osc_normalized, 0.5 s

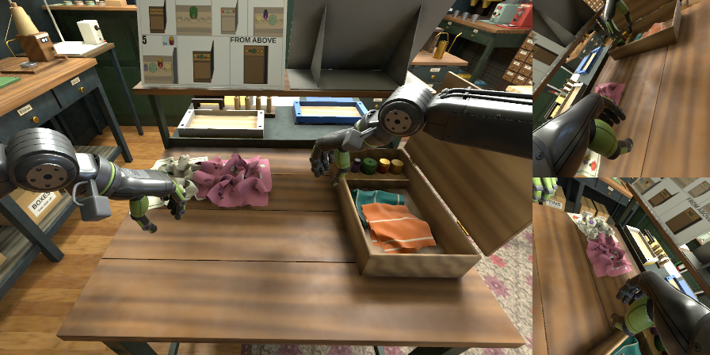R 542 -129 177, 0 0 -100, 77 63 0, 26, tips 15 26 124, 21 68 125, 4 67 125, -13 68 122, -27 70 110. L 429 213 154, 2 1 -100, -70 71 -1, 36, tips 15 -21 125, 21 -72 125, 4 -72 125, -13 -73 122, -27 -75 109. Base. Head 0 40. Camera 108 14 538, 76 -1 -65, 0 -100 1

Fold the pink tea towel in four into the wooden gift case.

[0.145, 0.308, -0.154, -0.003, -0.007, 0.380, 0.26, 0.000, 0.000, 0.000, 0.000, 0.000, 0.000, 0.000, 0.000, 0.000, 0.000, 0.000, 0.000, 0.000, 0.000, 0.000, 0.000, 0.000, 0.000, 0.000, 0.000, 0.000, 0.25, 0.000, 0.000, 0.000, 0.000, 0.000, 0.000, 0.000, 0.000, 0.000, 0.000, 0.000, 0.000, 0.000, 0.000, 0.000, 0.000, 0.000, 0.000, 0.000, 0.000]
